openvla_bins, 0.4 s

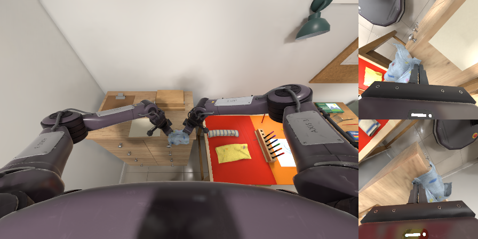R 46 75 792, -22 44 87, -46 74 -49, 2. L -67 78 791, 21 41 89, -58 -68 45, 2. Base. Head 0 56. Camera 1629, 0 -56 -83

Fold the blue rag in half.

128 110 140 129 127 128 0 127 110 140 128 129 128 0 128 128 128 128 128
